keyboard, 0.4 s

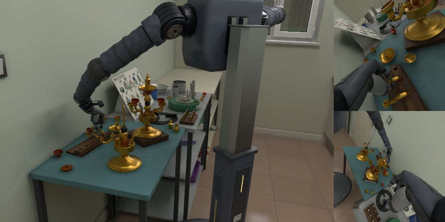R 182 167 1543, 0 100 0, -96 0 -28, 25, tips 15 19 124, 15 74 125, 6 44 74, -10 40 66, -21 40 59. L -349 594 1375, 0 100 -8, -41 -7 -91, 0, tips 15 -37 124, 16 -58 125, 7 -44 68, -10 -41 60, -21 -40 54. Base. Camera 656, 1 33 94, 100 -3 0

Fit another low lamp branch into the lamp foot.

R> x1 L> r13 middle 0 0 -4 ring 0 -1 -2 little -1 -1 -3
